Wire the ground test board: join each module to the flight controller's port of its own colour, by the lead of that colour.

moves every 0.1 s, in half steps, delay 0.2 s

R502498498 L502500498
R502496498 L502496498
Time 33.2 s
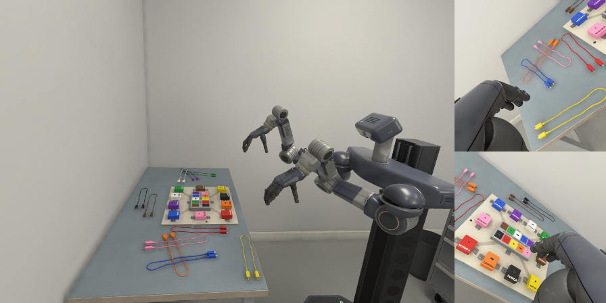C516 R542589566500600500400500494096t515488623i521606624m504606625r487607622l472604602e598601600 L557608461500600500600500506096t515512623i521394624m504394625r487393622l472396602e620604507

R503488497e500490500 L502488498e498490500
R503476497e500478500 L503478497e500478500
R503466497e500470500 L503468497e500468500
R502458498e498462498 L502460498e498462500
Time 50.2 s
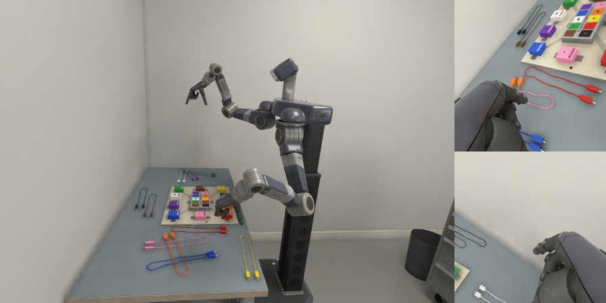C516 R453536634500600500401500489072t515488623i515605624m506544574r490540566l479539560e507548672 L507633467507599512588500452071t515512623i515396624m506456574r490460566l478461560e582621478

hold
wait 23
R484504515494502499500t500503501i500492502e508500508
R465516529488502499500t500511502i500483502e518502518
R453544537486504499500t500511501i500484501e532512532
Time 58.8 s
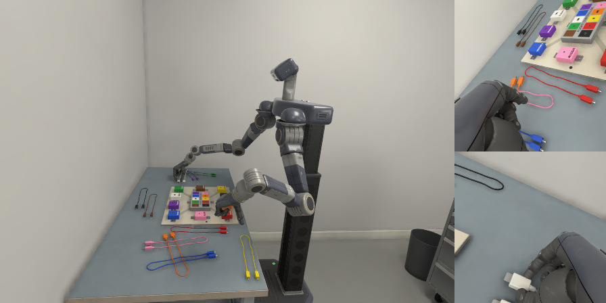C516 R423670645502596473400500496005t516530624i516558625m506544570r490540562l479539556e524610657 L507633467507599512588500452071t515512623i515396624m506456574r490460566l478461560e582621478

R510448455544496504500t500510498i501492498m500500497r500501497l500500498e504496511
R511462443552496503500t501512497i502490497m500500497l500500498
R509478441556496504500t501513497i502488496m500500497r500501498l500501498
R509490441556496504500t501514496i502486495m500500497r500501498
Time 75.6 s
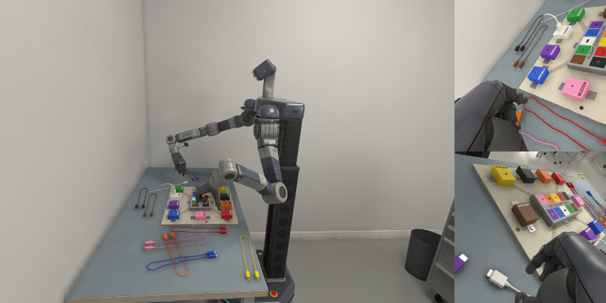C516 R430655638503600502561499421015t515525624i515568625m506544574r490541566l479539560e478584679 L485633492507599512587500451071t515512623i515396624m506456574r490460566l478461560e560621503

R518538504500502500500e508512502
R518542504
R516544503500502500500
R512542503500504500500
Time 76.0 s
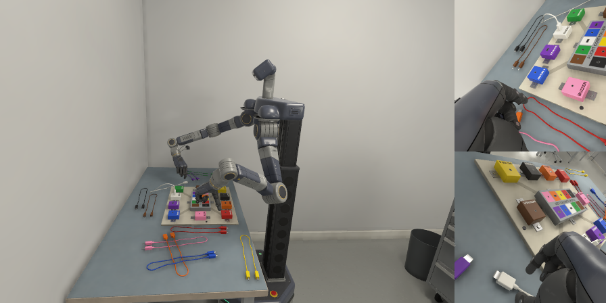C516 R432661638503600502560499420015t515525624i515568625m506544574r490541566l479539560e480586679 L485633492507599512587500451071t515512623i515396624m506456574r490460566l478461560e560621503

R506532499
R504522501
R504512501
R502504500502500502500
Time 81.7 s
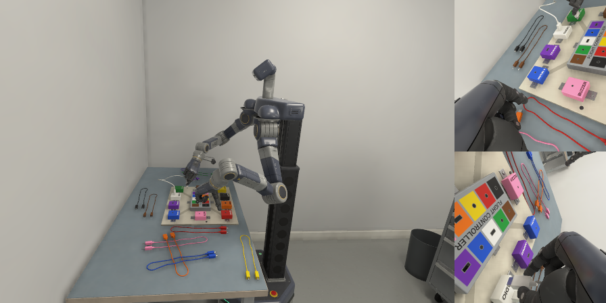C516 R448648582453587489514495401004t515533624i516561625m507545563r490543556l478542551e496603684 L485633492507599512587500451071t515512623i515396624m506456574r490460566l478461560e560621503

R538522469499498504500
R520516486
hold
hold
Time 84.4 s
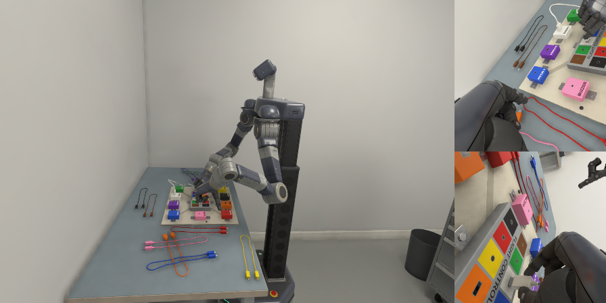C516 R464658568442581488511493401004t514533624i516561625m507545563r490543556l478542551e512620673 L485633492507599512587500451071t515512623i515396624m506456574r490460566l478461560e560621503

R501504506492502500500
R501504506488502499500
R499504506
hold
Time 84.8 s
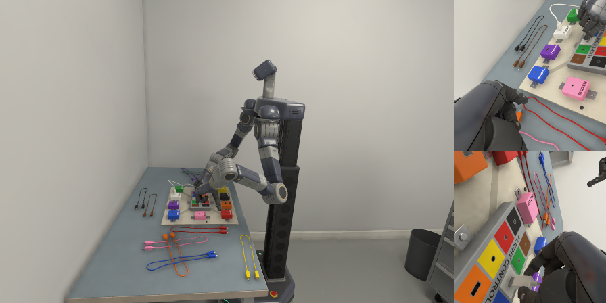C516 R464658567441581492510497401004t514533623i516561625m507545563r490543556l478542551e512621671 L485633492507599512587500451071t515512623i515396624m506456574r490460566l478461560e560621503

hold
hold
Rt504523491i504477490
Rt504526489i504475489
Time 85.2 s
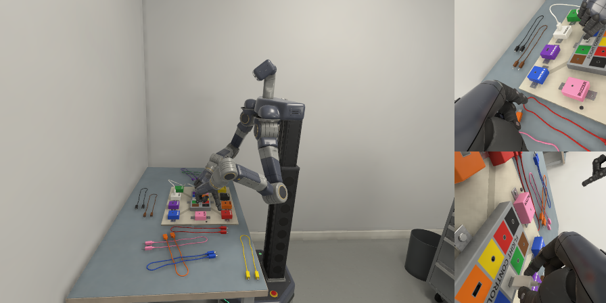C516 R464658568442580489509493401004t514533623i516561625m507545563r490543556l478542551e513621673 L485633492507599512587500451071t515512623i515396624m506456574r490460566l478461560e560621503

Rt504527489i505474489
Ri505474488
hold
hold
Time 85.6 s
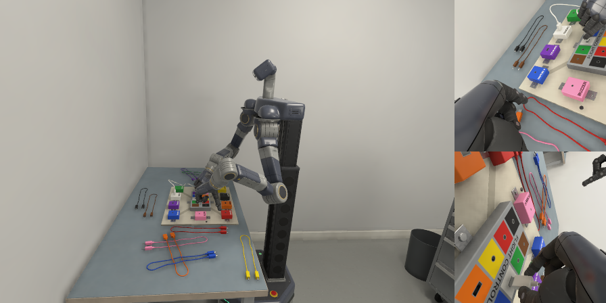C516 R464658568442580489509493401003t514534623i516561625m507545563r490543556l478542551e513621673 L485633492507599512587500451071t515512623i515396624m506456574r490460566l478461560e560621503

R501508504498500500500
R499512504496502499500
R499516506496504499500
R499518506
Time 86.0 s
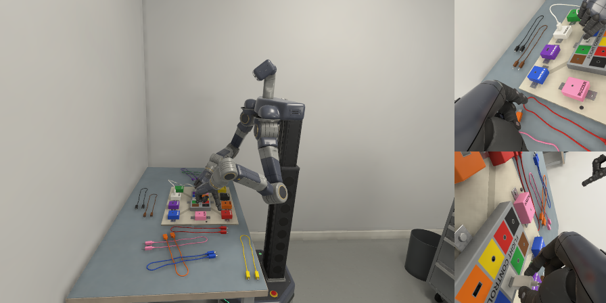C516 R464658568442580488509492401003t513534623i516561625m507545563r490543556l478542551e514621673 L485633492507599512587500451071t515512623i515396624m506456574r490460566l478461560e560621503

R499516506500502498500
hold
hold
hold
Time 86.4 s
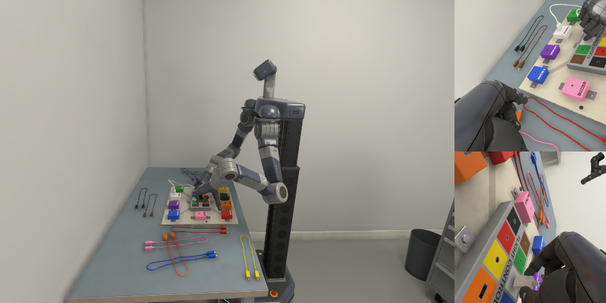C516 R464660568442580487507490401003t512535623i516561625m507545563r490543556l478542551e516621673 L485633492507599512587500451071t515512623i515396624m506456574r490460566l478461560e560621503

Rt508530486i506469485
Rt508533484i507466483
R496514507498502500500t508534483i507466482
R496520507
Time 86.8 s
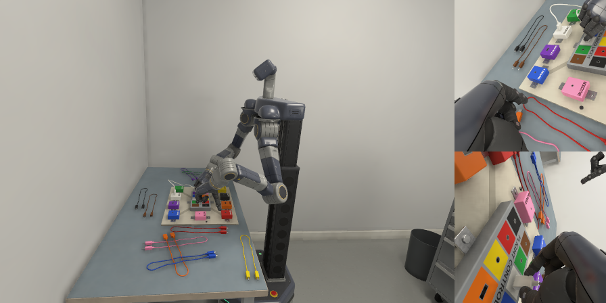C516 R464660568442580487507489401003t513535623i516561625m507545563r490543556l478542551e516621673 L485633492507599512587500451071t515512623i515396624m506456574r490460566l478461560e560621503

R496520507500502500500
R496518507
R496518507502502498500
hold
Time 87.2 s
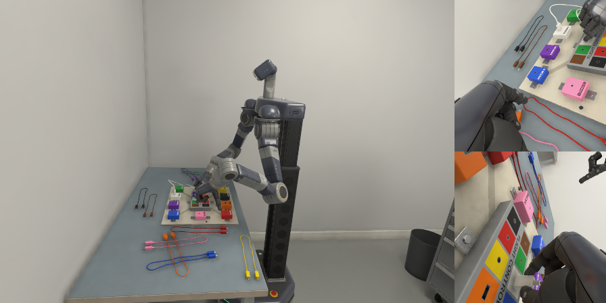C516 R464660568441580486506487401002t512536623i515561625m507545563r490543556l478542551e517622674 L485633492507599512587500451071t515512623i515396624m506456574r490460566l478461560e560621503

hold
R499506504509496498500
R500496500515494499500
R502494498510494500500t507533483i507465481
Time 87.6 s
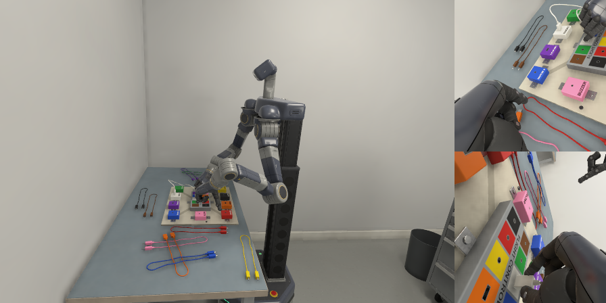C516 R464660568441579486506487401002t512536623i515561625m507545563r490543556l478542551e518622674 L485633492507599512587500451071t515512623i515396624m506456574r490460566l478461560e560621503

hold
R502496500500500500500
hold
hold
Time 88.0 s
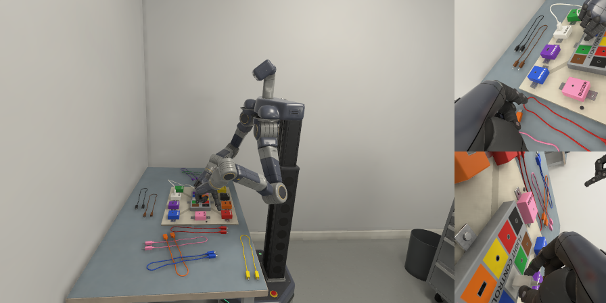C516 R464660568442581489510493401003t514535623i516561625m507545563r490543556l478542551e513621673 L485633492507599512587500451071t515512623i515396624m506456574r490460566l478461560e560621503

hold
Rt503527489i504473488
Rt501510497i501490497
Rt500499500i499501500
R503498503t500498500i499502500
Rt500497500i500503500
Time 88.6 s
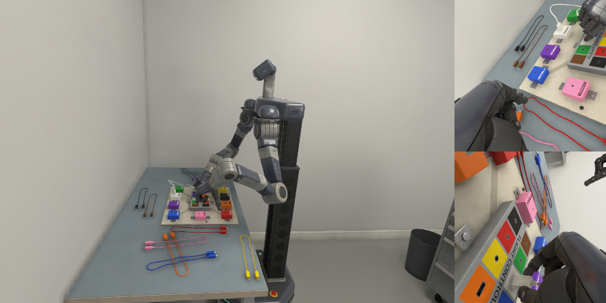C516 R464659568442581489509493401004t514534624i517561625m507545563r490543556l478542551e513621673 L485633492507599512587500451071t515512623i515396624m506456574r490460566l478461560e560621503

Rt500497500i500504500
Rt500494500i499505500m500499505r500500503l500498504
Ri499503500m500499506r500499503l500499503
Rt501497500m500500506r500498507l501498506
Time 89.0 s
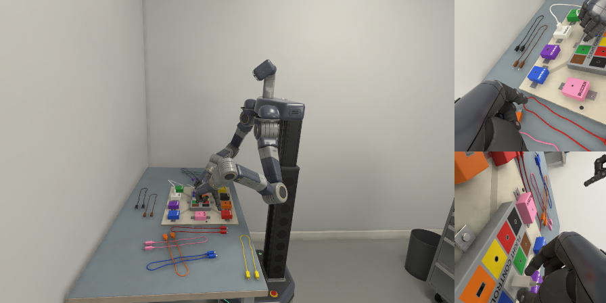C516 R464659568442581489509493401010t514530624i516565625m507545563r490543556l478542551e513621673 L485633492507599512587500451071t515512623i515396624m506456574r490460566l478461560e560621503

Rm500501504r500499503
R503498503t501500501m500501504l500500503
R509488504m500500502r500500502l500500502
R517476506m499500502
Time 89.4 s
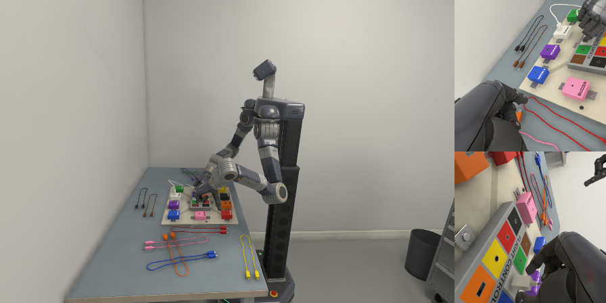C516 R464659568442581489509493401015t515526624i515568625m507544570r490541562l479539557e513621673 L485633492507599512587500451071t515512623i515396624m506456574r490460566l478461560e560621503

R522462513m499500502
R525452518r500500502l501500501
R516440518500502498500r500500502e501496506
R504428519501506496500m500499501
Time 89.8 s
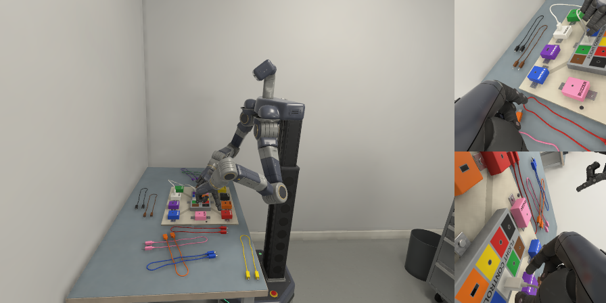C516 R468653570442581489509493401015t515526625i515568625m506544573r490541564l478539559e514620675 L485633492507599512587500451071t515512623i515396624m506456574r490460566l478461560e560621503

R494418536502514490500r500499501
R489414559502520484500
R485422579501526478500m500500501
R481436594499532475500
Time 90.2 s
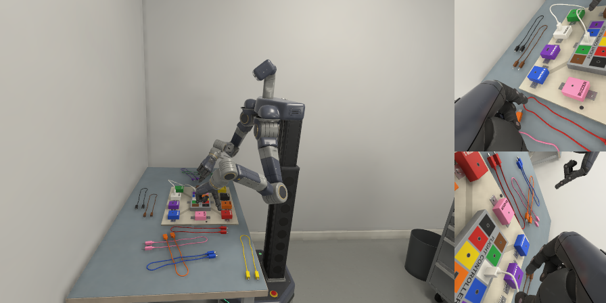C516 R468636576446584494502493400014t515526625i515568625m506543574r490540566l479539559e513619676 L485633492507599512587500451071t515512623i515396624m506456574r490460566l478461560e560621503

R479452604498536473500
R478464610498538471500
R477476612494540470500
R477486614492540470500
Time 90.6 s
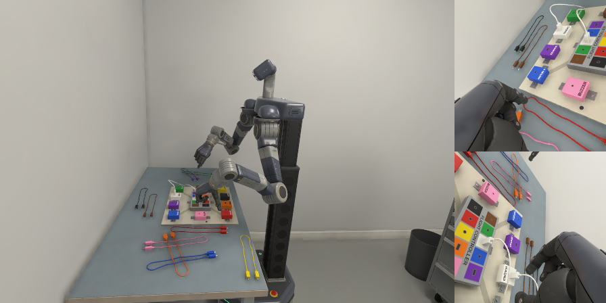C516 R464624598463593504476494403014t515526625i515568625m506543574r490540566l479539559e513616681 L485633492507599512587500451071t515512623i515396624m506456574r490460566l478461560e560621503

R476496618490540471500
R476504618488538473500
R476514616486538472500
R478524616485538474500
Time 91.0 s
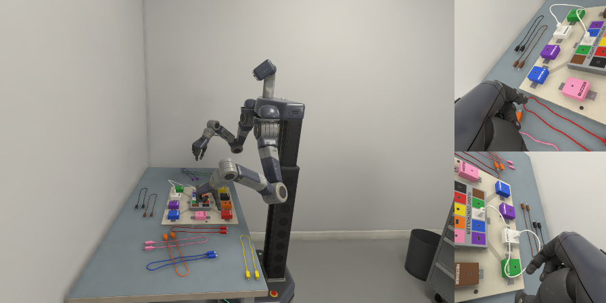C516 R460621623486599504447496415014t515526625i515568625m506543574r490540566l479539559e522615688 L485633492507599512587500451071t515512623i515396624m506456574r490460566l478461560e560621503

R479534612484536478500
R480544608482534480500
R484558601482532482500e533508491
R486572591483528486500e529508488
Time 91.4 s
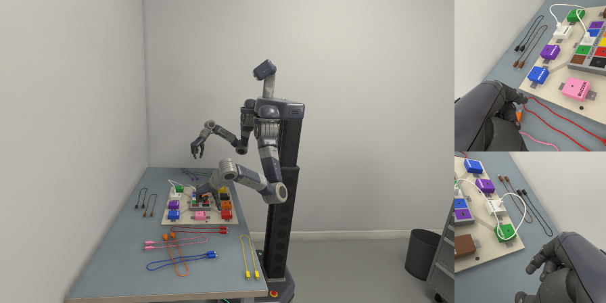C516 R456628648505600493425498433014t515526625i515568625m506543574r490540566l479539559e533617688 L485633492507599512587500451071t515512623i515396624m506456574r490460566l478461560e560621503

R488584573486522489500e523514480
R492592556492518492500e515516477
R497584534495512497500
R498566516498506500500
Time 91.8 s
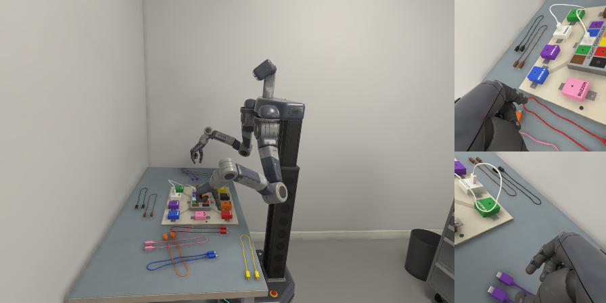C516 R453645666513597478414500450014t515526625i515568625m506543574r490540566l479539559e539619685 L485633492507599512587500451071t515512623i515396624m506456574r490460566l478461560e560621503

R501536504
R502510500
hold
hold
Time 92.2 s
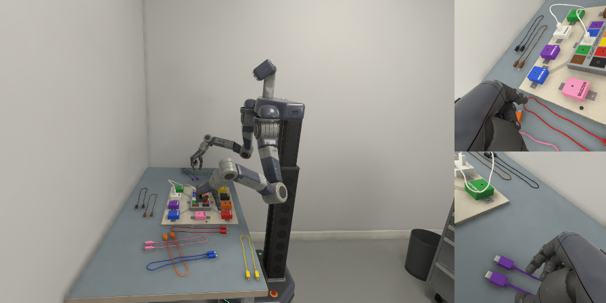C516 R452657669513596475412500453014t515526625i515568625m506543574r490540566l479539559e541622680 L485633492507599512587500451071t515512623i515396624m506456574r490460566l478461560e560621503

hold
hold
R502498498
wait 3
R504510491
